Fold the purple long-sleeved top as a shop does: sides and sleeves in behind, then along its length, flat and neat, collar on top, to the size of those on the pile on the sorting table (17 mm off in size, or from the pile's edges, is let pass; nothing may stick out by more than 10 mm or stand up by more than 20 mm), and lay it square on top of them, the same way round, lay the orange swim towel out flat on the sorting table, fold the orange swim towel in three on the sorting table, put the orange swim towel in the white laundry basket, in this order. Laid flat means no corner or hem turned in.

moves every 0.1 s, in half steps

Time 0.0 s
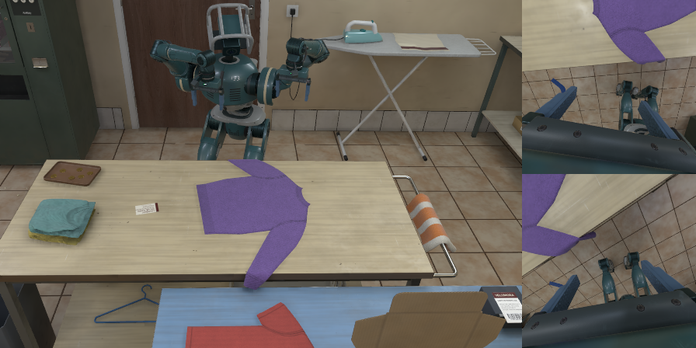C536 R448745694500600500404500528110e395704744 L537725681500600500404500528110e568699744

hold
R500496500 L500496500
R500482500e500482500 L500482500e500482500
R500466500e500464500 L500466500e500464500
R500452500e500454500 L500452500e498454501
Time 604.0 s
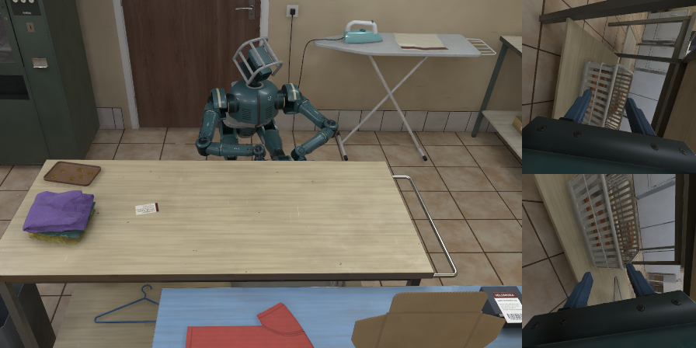C536 R510865701507553415502415447060e435842767 L572865703527551419502415447060e604833806

hold
hold
hold
hold
hold
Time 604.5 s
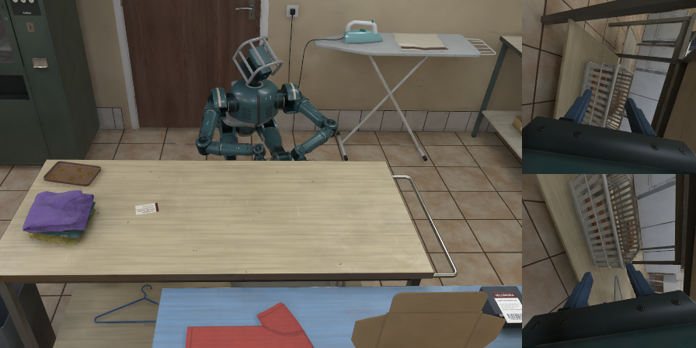C536 R510865702507553415502415447060e435842768 L572865704527551419502415447060e604833807

hold
hold
hold
hold
hold
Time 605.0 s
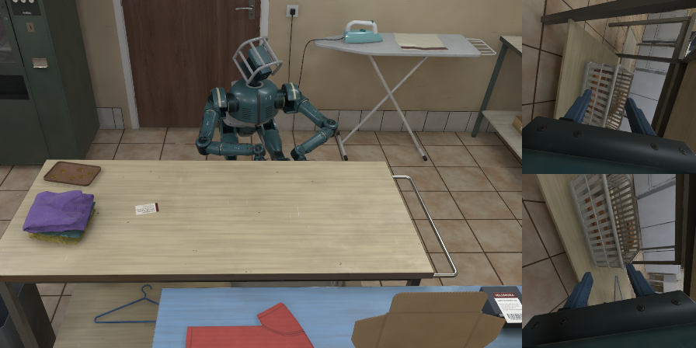C536 R510865702507553415502415447060e435842768 L572865704527551419502415447060e604833807

done
